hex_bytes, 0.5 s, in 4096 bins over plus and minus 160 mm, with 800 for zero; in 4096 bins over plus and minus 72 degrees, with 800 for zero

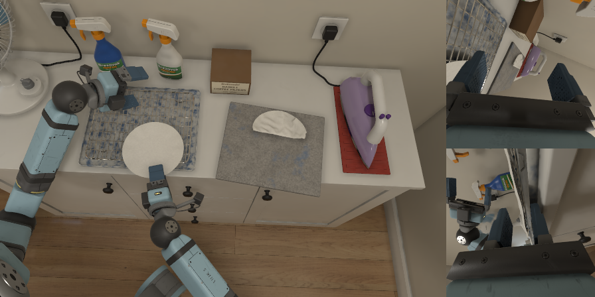R -156 872 299, -22 17 96, 4 99 -17, 30. L -210 750 499, 74 47 48, 39 -88 25, 94. Camera 1703, 3 92 40, 100 -3 0

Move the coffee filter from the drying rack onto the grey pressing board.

7FB7F8809800800800F8A8027FF7FF800800800000
